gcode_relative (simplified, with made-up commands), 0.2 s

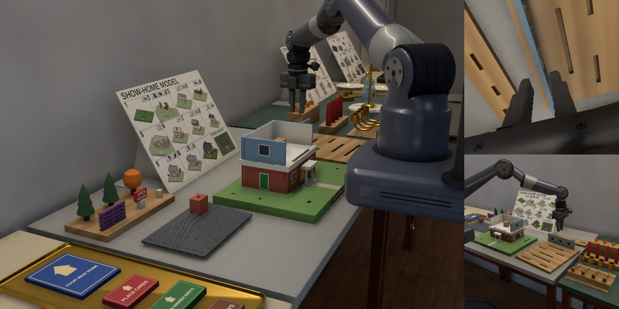R 495 -476 129, 0 1 -100, -99 11 1, 23. Base. Camera -77 1117 509, 44 -85 -30, -89 -45 -1

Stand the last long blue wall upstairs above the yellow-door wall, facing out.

G91 G1 X0.6 Y-5.1 Z-19.7
